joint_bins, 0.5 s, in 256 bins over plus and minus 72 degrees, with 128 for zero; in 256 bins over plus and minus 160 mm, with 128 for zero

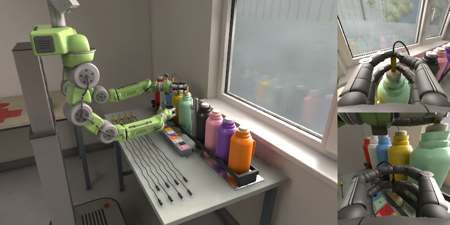R joints -13 -15 44 58 104 -39 6, 612 73 183, 68 73 -1, 73 -68 0, 0, tips 18 -6 129, 18 4 129, -18 10 129, -18 -11 129. L joints -1 -13 67 45 88 -42 25, 712 46 312, 81 -58 0, -58 -81 -3, 0, tips 19 7 147, 18 -9 146, -18 -12 147, -18 12 147. Torso joints 687. Base. Camera -20 -1279 791, 39 83 -39, 91 -42 -1

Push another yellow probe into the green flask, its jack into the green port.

112 145 100 128 151 147 93 0 128 128 128 128 128 128 128 128 128 128 128 128 128 128 128 128 128 128 128 0 128 128 128 128 128 128 128 128 128 128 128 128 128 128 128 128
